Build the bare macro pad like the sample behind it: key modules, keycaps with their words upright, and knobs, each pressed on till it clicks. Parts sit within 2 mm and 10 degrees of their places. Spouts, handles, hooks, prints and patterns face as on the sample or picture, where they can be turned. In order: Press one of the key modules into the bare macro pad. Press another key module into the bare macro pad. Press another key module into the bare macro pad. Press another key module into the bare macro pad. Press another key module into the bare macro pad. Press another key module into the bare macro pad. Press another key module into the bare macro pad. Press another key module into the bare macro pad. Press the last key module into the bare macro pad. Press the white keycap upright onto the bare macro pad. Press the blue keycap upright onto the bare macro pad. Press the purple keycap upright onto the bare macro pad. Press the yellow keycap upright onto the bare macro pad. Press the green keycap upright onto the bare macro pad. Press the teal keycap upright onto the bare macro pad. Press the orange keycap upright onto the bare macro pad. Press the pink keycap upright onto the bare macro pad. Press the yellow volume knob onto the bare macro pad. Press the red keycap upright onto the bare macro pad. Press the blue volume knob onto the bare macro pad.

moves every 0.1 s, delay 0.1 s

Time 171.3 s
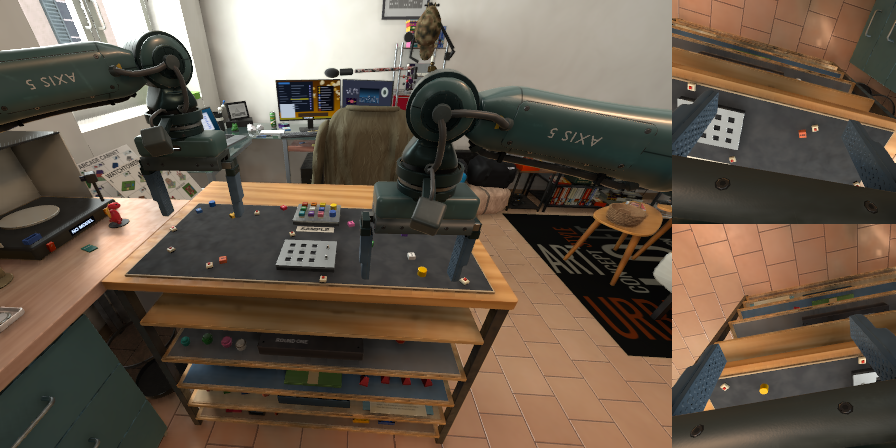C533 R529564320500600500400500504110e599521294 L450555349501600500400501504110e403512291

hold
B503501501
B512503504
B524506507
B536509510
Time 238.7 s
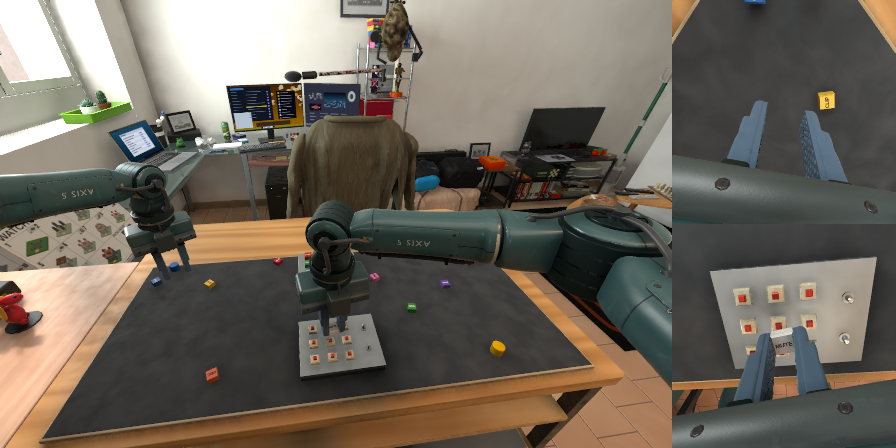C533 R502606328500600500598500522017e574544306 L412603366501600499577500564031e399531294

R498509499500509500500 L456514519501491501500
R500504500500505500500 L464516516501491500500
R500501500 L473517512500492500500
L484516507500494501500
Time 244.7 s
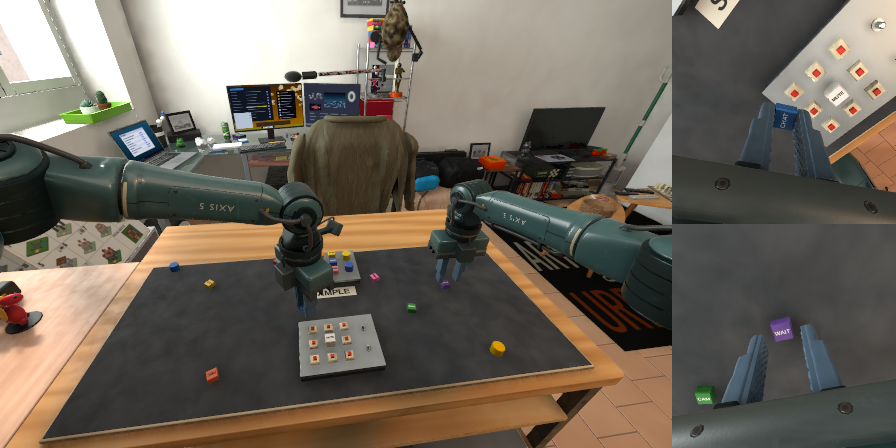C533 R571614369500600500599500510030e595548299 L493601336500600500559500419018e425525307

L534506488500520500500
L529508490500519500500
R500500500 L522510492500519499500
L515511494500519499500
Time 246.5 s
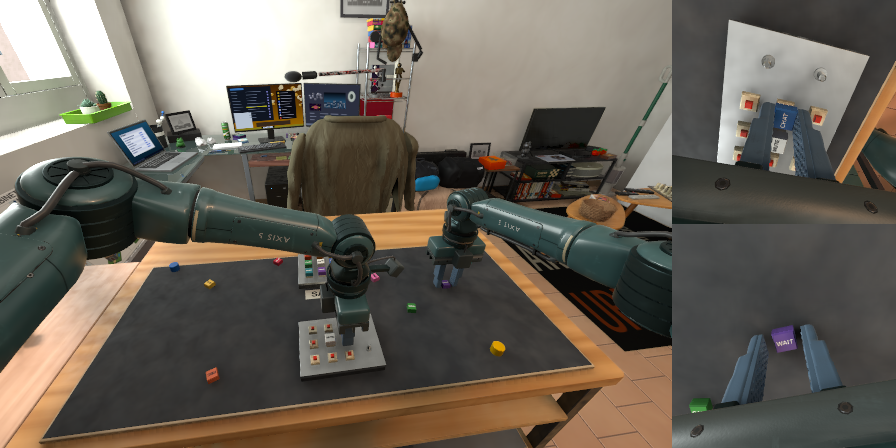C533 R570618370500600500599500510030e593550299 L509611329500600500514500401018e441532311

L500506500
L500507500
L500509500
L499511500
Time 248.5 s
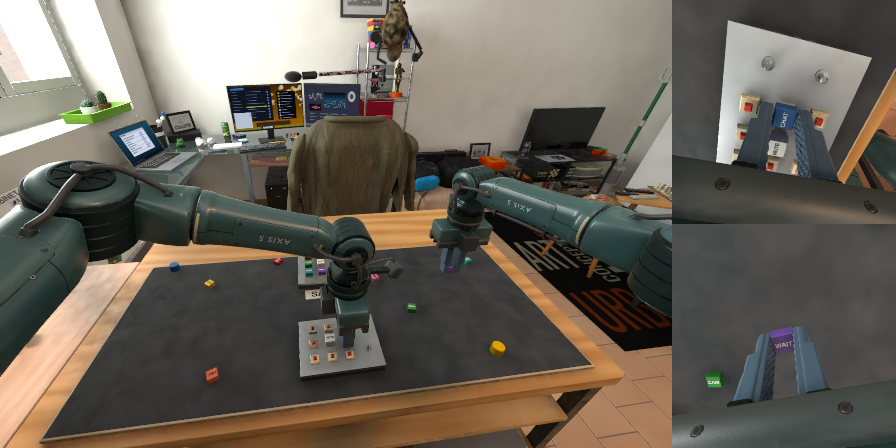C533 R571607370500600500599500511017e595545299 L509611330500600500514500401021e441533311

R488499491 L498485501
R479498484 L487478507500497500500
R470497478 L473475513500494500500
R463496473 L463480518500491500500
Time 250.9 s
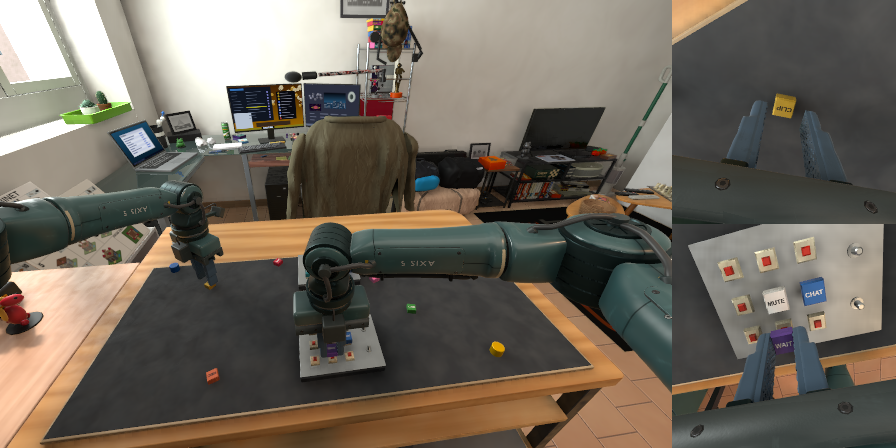C533 R502609320500600500599500513017e576545305 L428614371500600499585500447031e408540302

hold
L500500500
R500503500 L500506500501499500500
R501506500 L500511500500498500500
R501507500 L500513500
R500505500 L500510500500500500469
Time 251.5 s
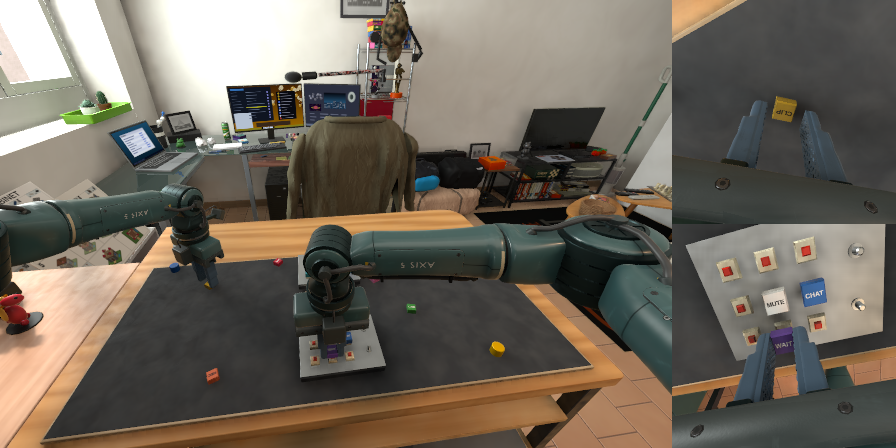C533 R502611320500600500599500513017e576546305 L428617371500600500586500449031e409542302

R500504500
R500504500 L500501500
R500505500
R500506500
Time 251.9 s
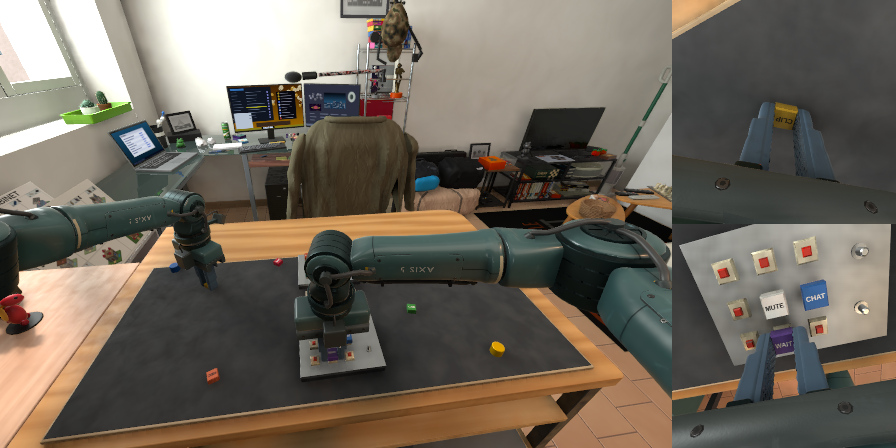C533 R502612320500600500599500513017e576547305 L428619371500600500586500449018e409542302

R500507500
R500509500 L500500500
R500512500 L500495501
R500514500 L500488501
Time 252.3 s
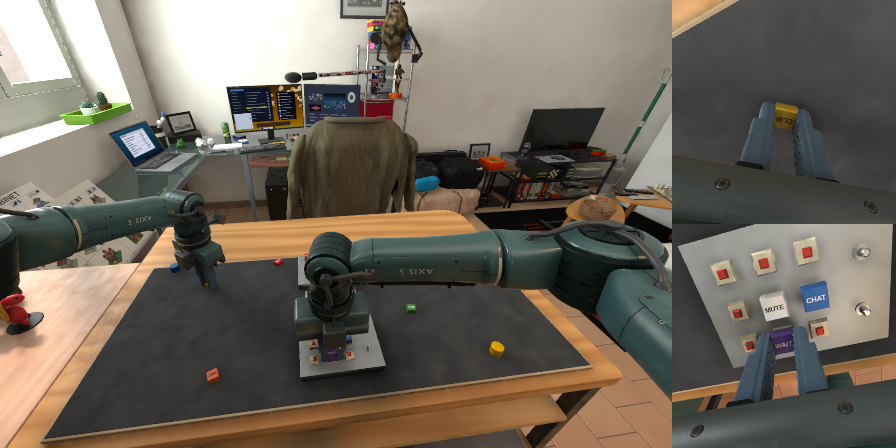C532 R502613320500600500599500513017e575548306 L428618371500600500586500449018e409542302

L500479501
L499472501
R500509500 L499469501
R500505500 L500471501
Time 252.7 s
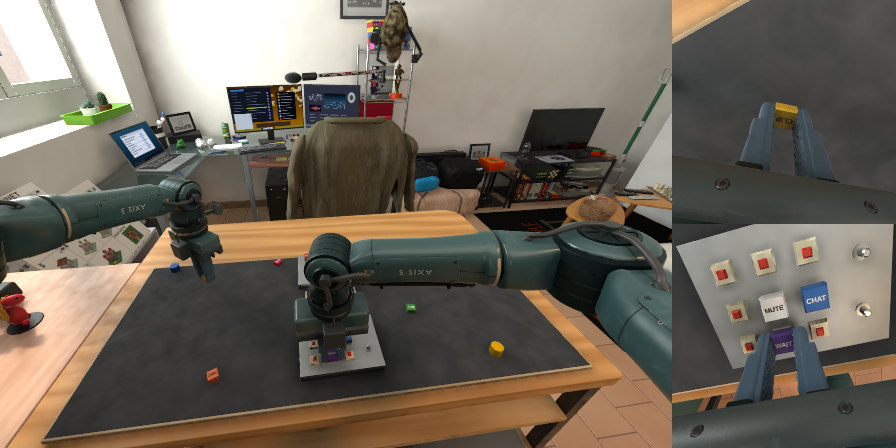C532 R502613321500600500599500513017e575548306 L428610371500600500586501449018e407538302

R500501500 L500479501
R500498500 L500487501
L500494500
hold
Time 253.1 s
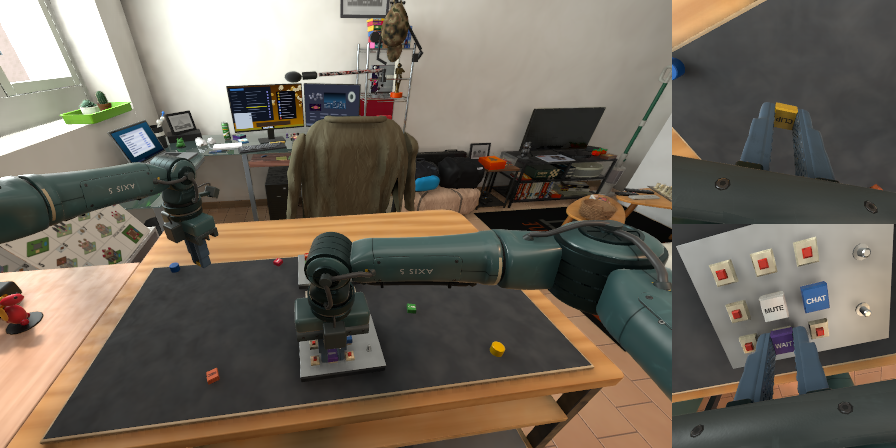C533 R502613320500600500599500513017e576547305 L428600371500600500586500449018e407534300

L500499500
hold
R500498500500500500510
R500499500500500500504
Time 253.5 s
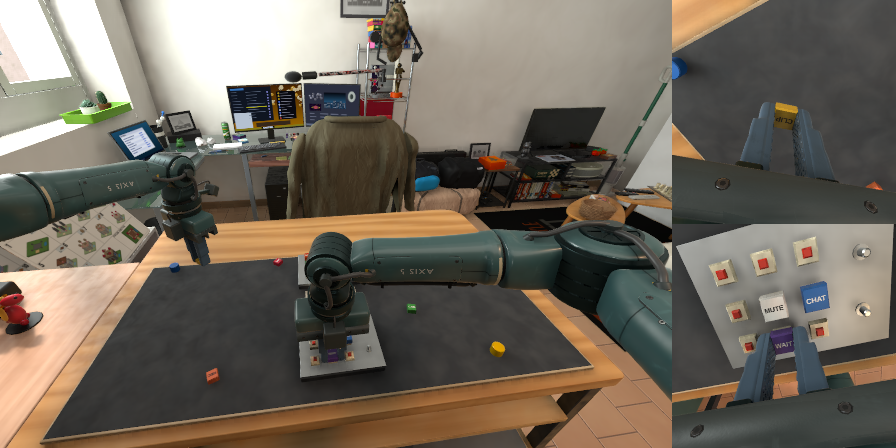C533 R502613320500600500599500513017e576547305 L428600371500600500586500449018e407534300

hold
R500501500 L500501500
R500500500
R500494500
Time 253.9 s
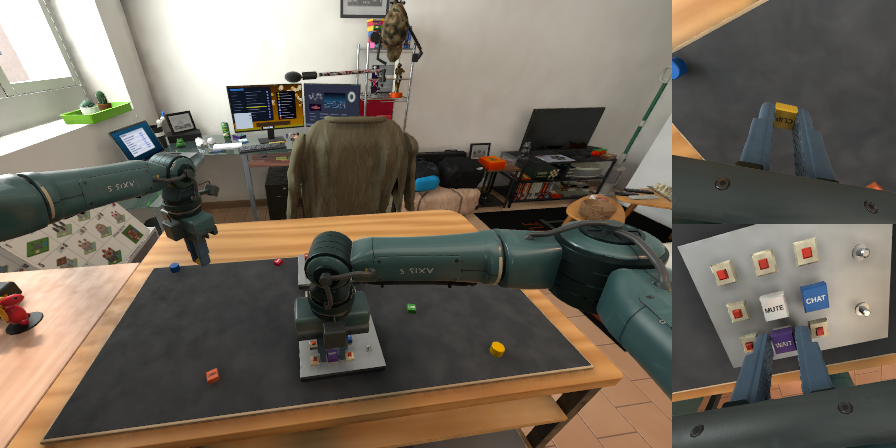C533 R502613320500600500599500513021e576547305 L428600371500600500586500449018e407534300

R502486501
R511478508500501500500
R522474516500502500500
R531479523500504500500
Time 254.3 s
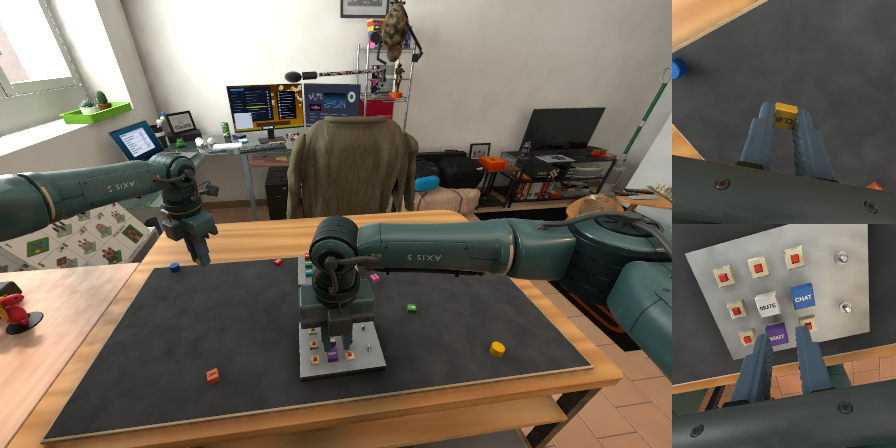C533 R507604324500600500599500512021e580543304 L428600371500600500586500449018e407534300

R535488526500506500509
R539495528500506500500
R542499530500506500500
R543504531500506500500
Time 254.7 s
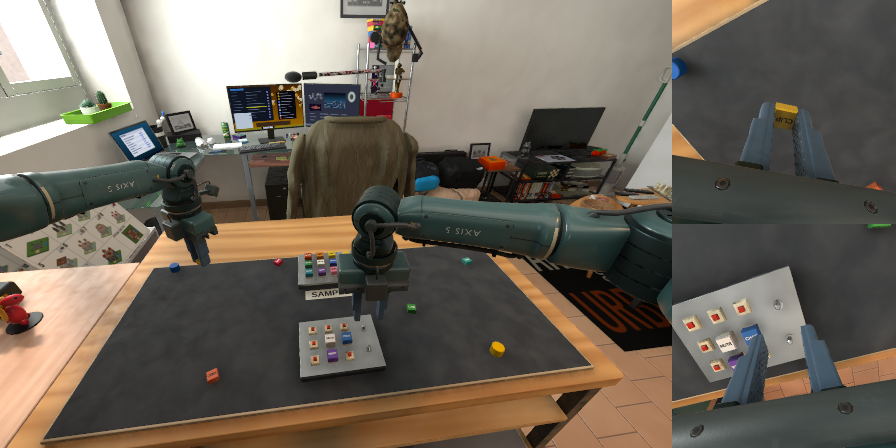C533 R521601334500600500600500504030e588541302 L428600371500600500586500449018e407534300

R541508530500506500500
R539513528500506500500
R536517526500506500500
R529520520500505499500
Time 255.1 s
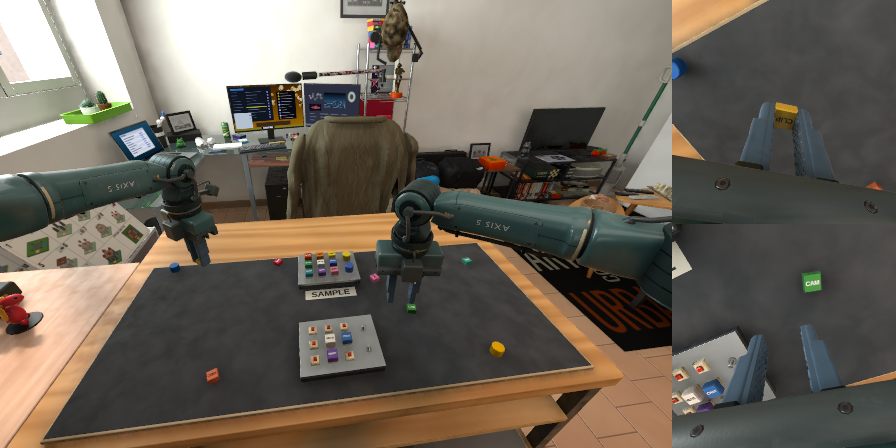C533 R540606347499600500600501494030e597544298 L428600371500600500586500449018e407534300

R520522514500505499500
R510518508501504500500
R504514504501503500500
R501507501
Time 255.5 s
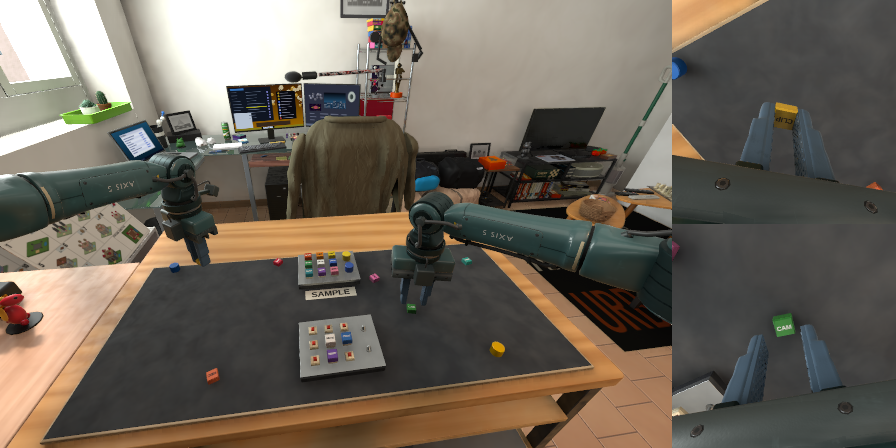C533 R546613351500600500599500489030e598547297 L428600371500600500586500449018e407534300

hold
R500500500500500500500
hold
R500501500
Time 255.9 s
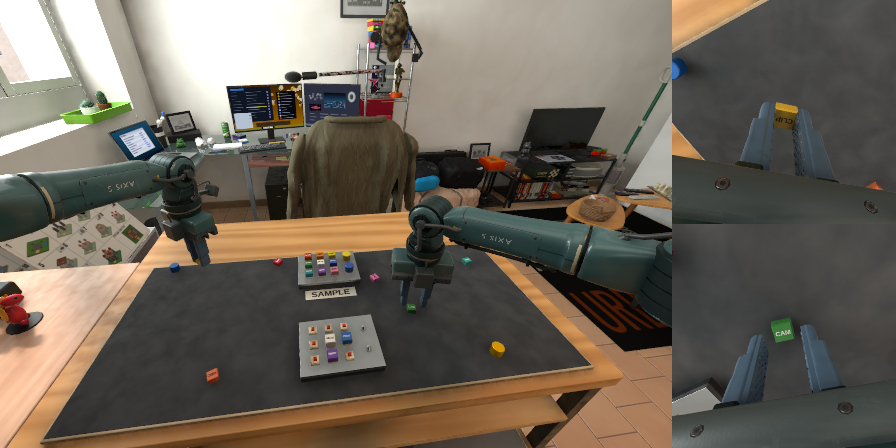C533 R546614352500600500599500488030e597548297 L428600371500600500586500449018e407534300

R499506500
R499512500
R500513500
R500510500
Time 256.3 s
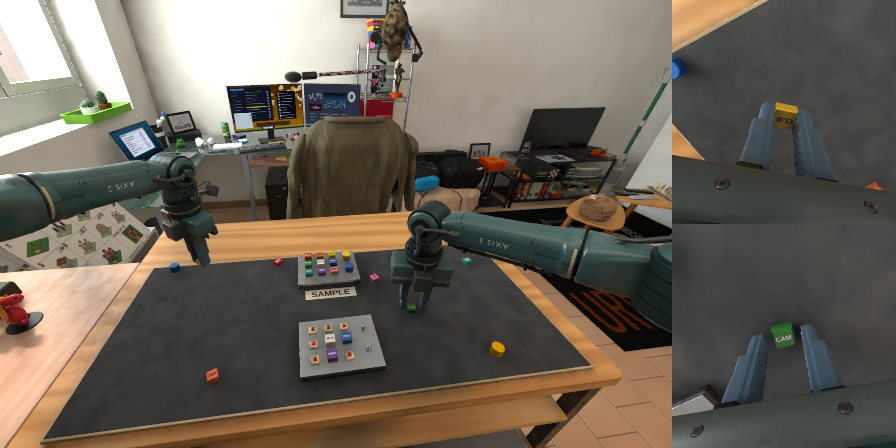C533 R546617352500600500599500488030e597549298 L428600371500600500586500449018e407534300

R500505500
hold
hold
R500500500500500500469
hold
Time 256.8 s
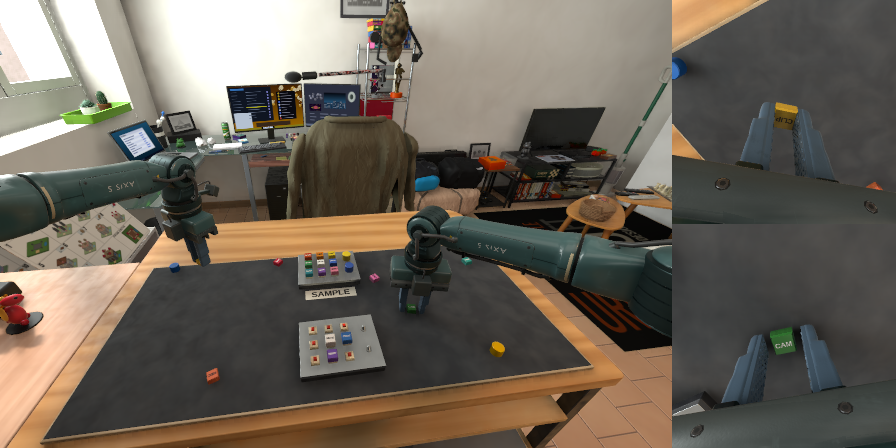C533 R546619352500600500599500488030e597550298 L428600371500600500586500449018e407534300

hold
hold
hold
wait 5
R500496500
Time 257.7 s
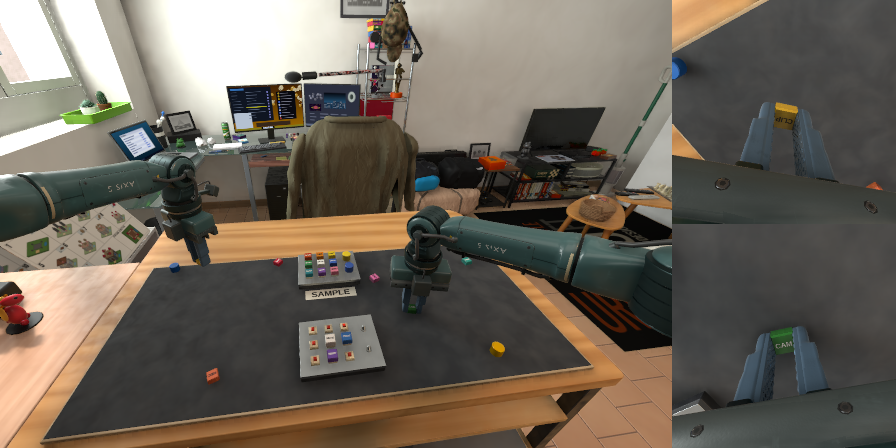C533 R546619352500600500599500488017e597550298 L428600371500600500586500449018e407534300

R500489500
R494478497
R483468492500498500500
R471466487500496500500
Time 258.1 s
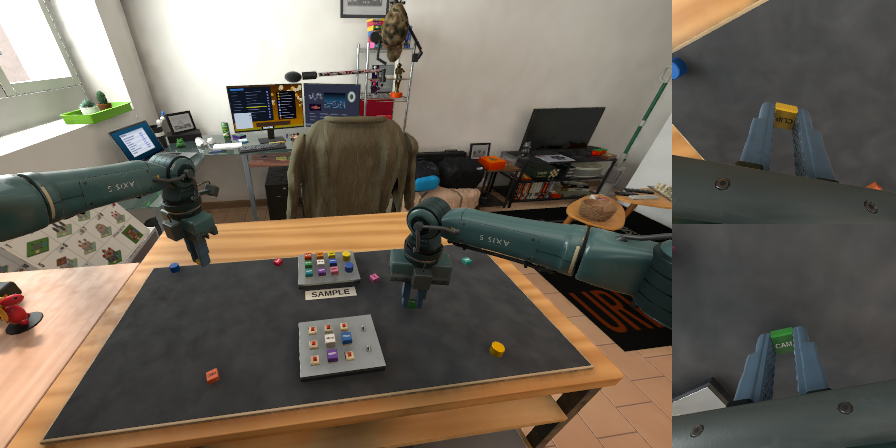C533 R544613351500600500599500488017e597548298 L428600371500600500586500449018e407534300

R463472483500495500500
R458480479499495500500
R454486478499494500500
R451491477500494500500
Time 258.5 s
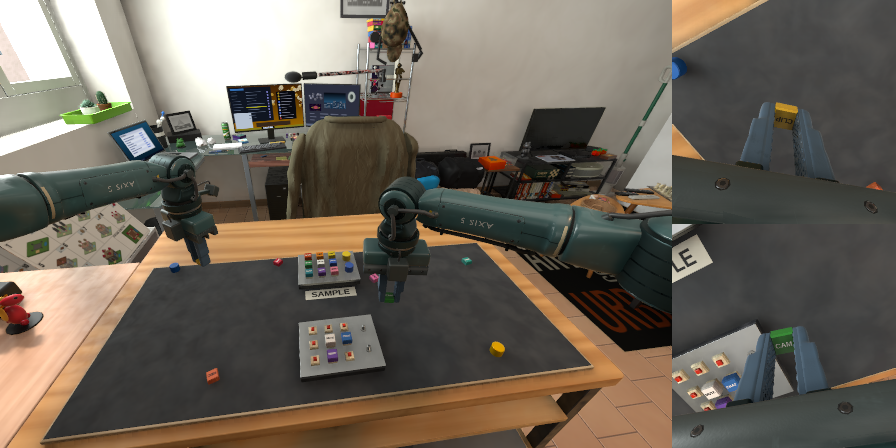C533 R528602343500600500600500495017e592543300 L428600371500600500586500449018e407534300

R450495476500495500500
R451500476500495500500
R452506477500494501500
R458511480500494501500
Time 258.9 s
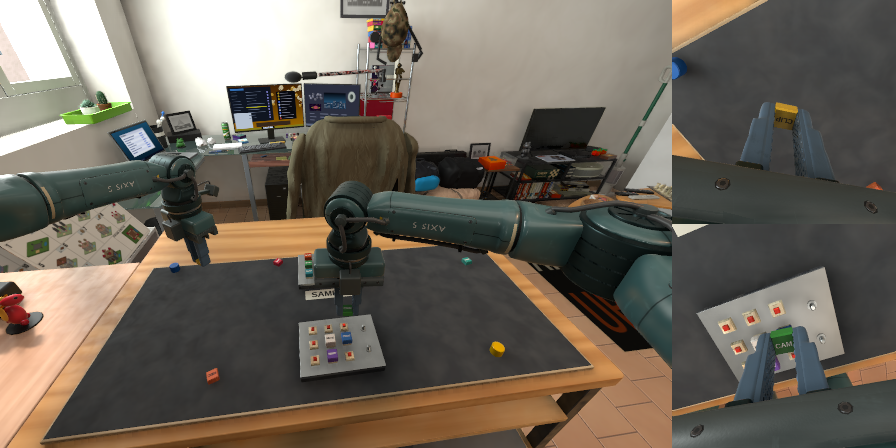C533 R507601333500600500600500504017e579542305 L428600371500600500586500449018e407534300

R467516484500494500500
R478517489500495500500
R488516494500496500500
R496511498
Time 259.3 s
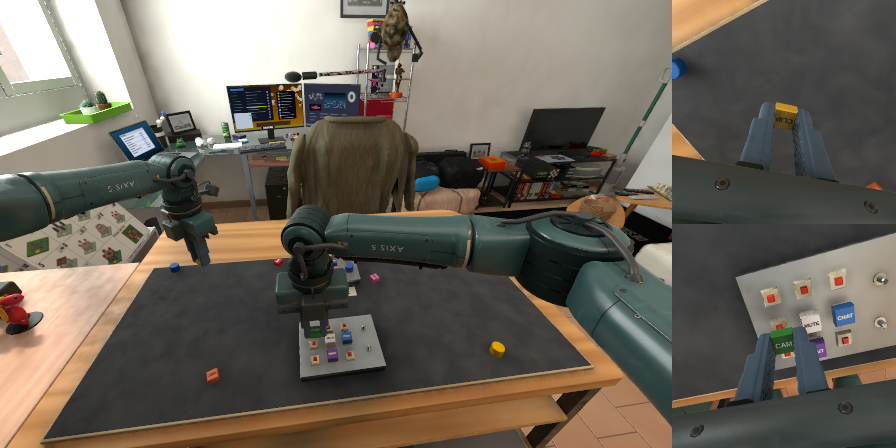C533 R494607327500600500599500512017e567545306 L428600371500600500586500449018e407534300

hold
R500501500500500501500
hold
hold
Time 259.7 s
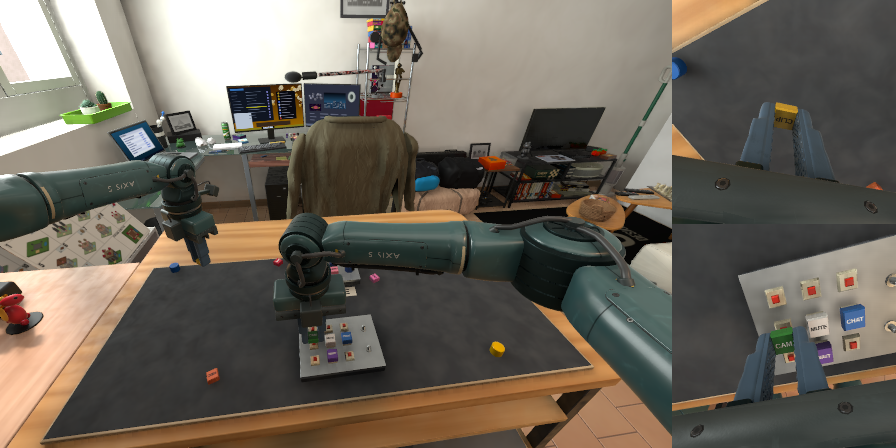C533 R494609327500600500599500513017e566547306 L428600371500600500586500449018e407534300

R500503501
R500506501
R500506500
R500504500
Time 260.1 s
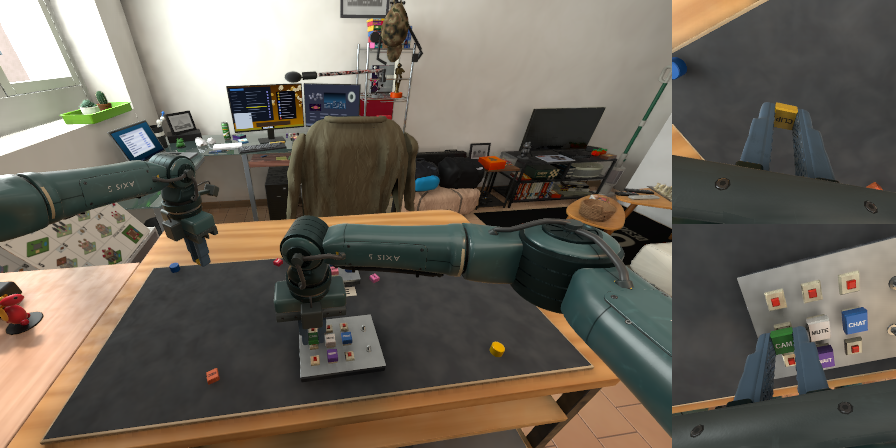C533 R494611327500600500599500513017e566548306 L428600371500600500586500449018e407534300

R500504500
R500505500
R500505500
R500506500
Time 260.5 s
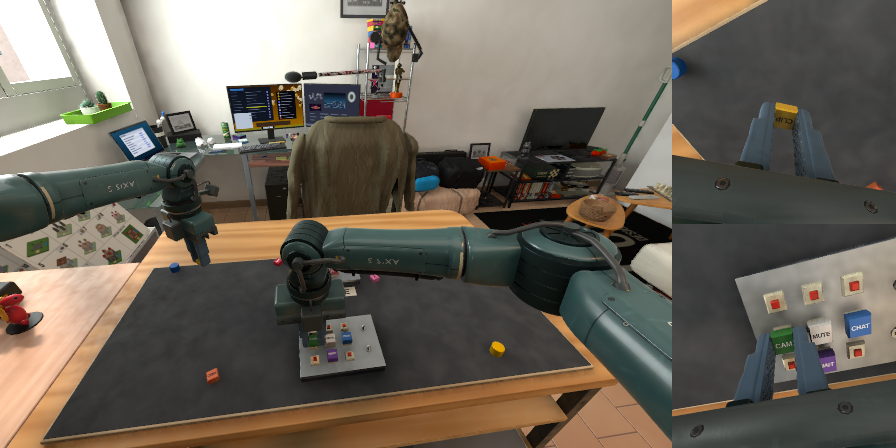C533 R494612327500600500599500513017e566549306 L428600371500600500586500449018e407534300

R500509500
R500509500
R500511500
R500513500
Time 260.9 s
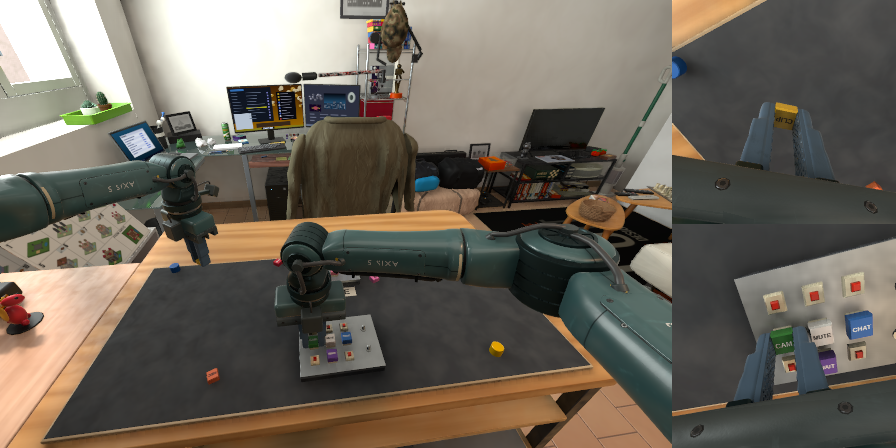C532 R493613327500600500599500513017e566549307 L428600371500600500586500449018e407534301

R500513500
R500512501
R500509501
R500505500
R500501500
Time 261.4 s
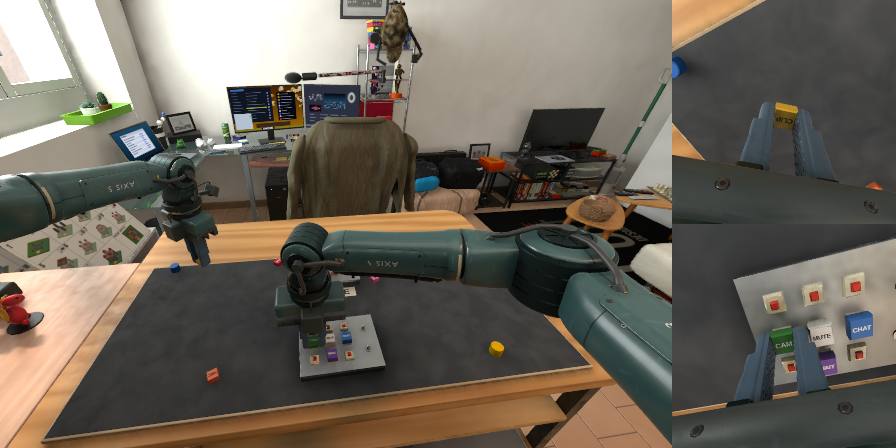C532 R494613327500600500599500513017e566549307 L428600371500600500586500449018e407534301

R500498500
hold
hold
R500499501500500500510
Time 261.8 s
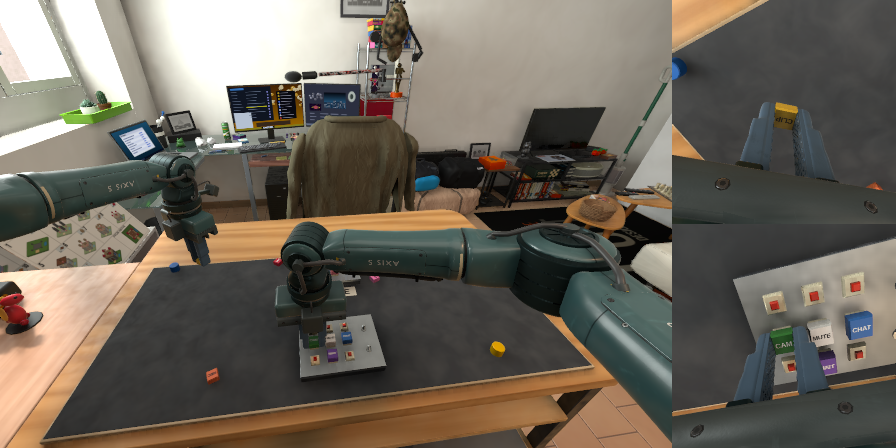C533 R494613327500600500599500513017e566549306 L428600371500600500586500449018e407534300

R500499501500500500504
R500500500
R500500500
R500494500
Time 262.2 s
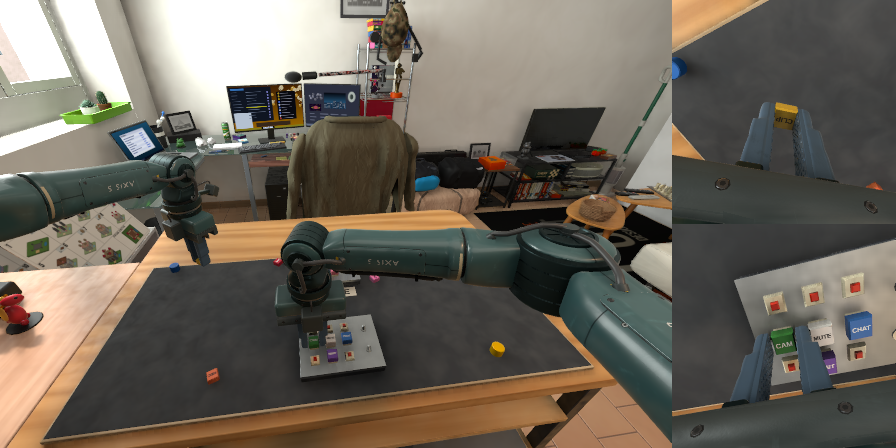C533 R494613327500600500599500513021e566549306 L428600371500600500586500449018e407534300

R500487500
R500479500
R500476500500500500508
R500480500
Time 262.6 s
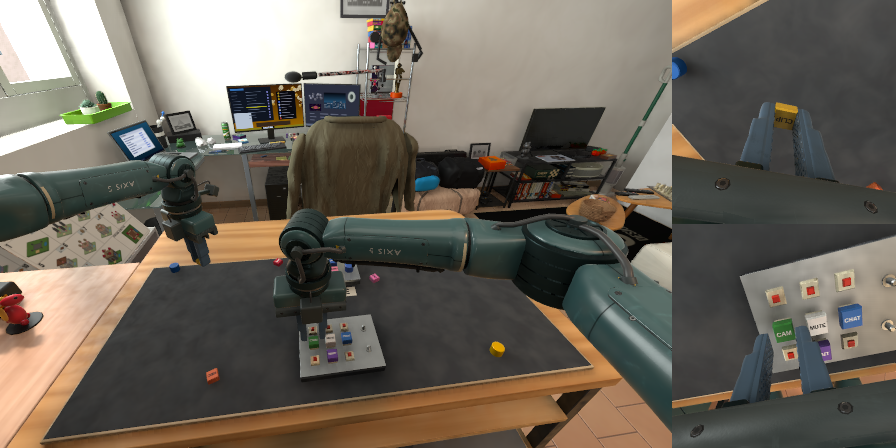C533 R494606327500600500599500513021e566546306 L428600371500600500586500449018e407534300

R500486500
hold
R500498499
hold
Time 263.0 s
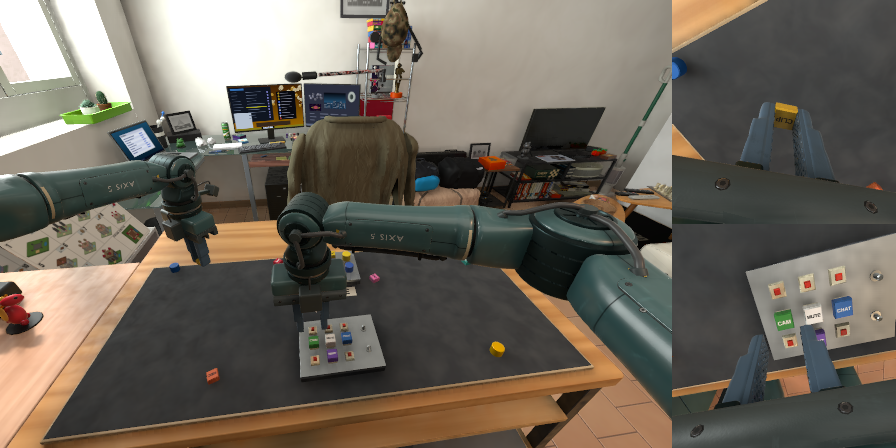C533 R494601327500600500599500513029e566543307 L428600371500600500586500449018e407534300

R500500500
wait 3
B500498503
B500492512
B501484524
